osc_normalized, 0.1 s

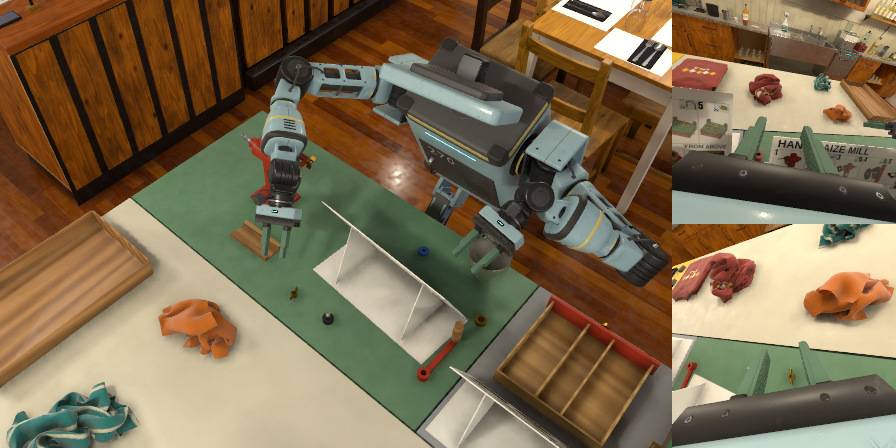R 692 -164 185, 63 40 -66, 38 -91 -19, 41. L 504 279 364, 90 -18 -40, -18 -98 1, 49. Base. Camera 1333 642 1501, -48 -44 -76, -67 74 0

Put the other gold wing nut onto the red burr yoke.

[-0.032, -0.012, -0.088, -0.020, 0.021, 0.008, 0.25, 0.000, 0.000, 0.000, 0.000, 0.000, 0.000, 0.12, 0.000, 0.000, 0.000]
